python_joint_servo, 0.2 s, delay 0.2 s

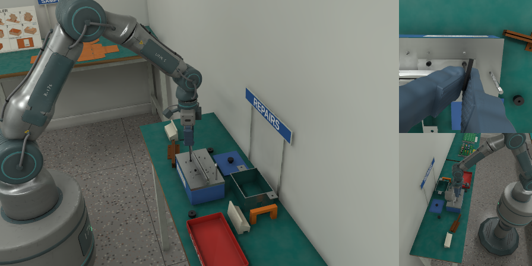R joints -24 31 104 1 46 30, 519 216 161, -2 0 -100, 11 99 0, 3. Torso joints 195. Base. Camera 438 -901 898, 9 84 -53, 99 -13 -3
arm.servo_j([-0.412, 0.545, 1.812, 0.014, 0.804, 0.516])
arm.gripper.move(0.003)
torso.move(0.195)
base.move(0.000, 0.000, 0.000)

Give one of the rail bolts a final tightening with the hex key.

arm.servo_j([-0.410, 0.547, 1.810, 0.020, 0.800, 0.940])
arm.gripper.move(0.000)
